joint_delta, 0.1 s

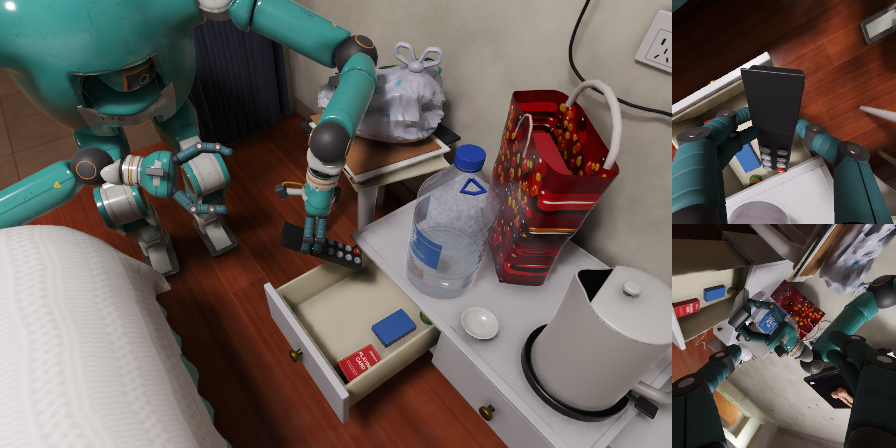R joints 56 41 -51 134 5 -35 -17, 415 97 553, 43 87 -23, -56 46 69, 96, tips 0 -57 146, 12 56 147, -12 56 147. L joints 76 65 -39 101 78 -85 20, 534 223 435, -9 -19 -98, -89 45 -1, 41, tips 0 19 146, 12 -41 147, -12 -36 146. Torso joints 126. Camera 1076 -22 1086, -60 34 -72, 51 86 -2

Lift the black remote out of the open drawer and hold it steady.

R500500500500501501500500t500500499i500499500m500499500 L495514500522486500510485t500468484i500535491m500525493
